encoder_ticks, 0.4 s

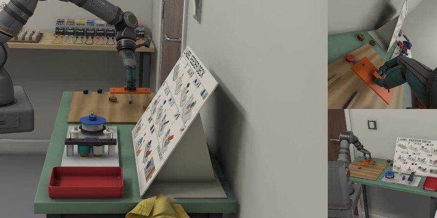R joints 10 29 14 92 -43 77 123, 486 -97 83, 0 0 -100, -24 -97 0, 10, tips 13 28 104, 20 50 105, 6 50 106. Torso joints 511. Base. Camera -42 -1750 541, 35 89 -29, 93 -35 5
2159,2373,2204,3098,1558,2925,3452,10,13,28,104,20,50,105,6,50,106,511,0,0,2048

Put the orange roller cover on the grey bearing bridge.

2281,2254,2138,3242,1546,2796,3337,0,14,39,101,19,45,104,5,44,103,511,0,0,2048
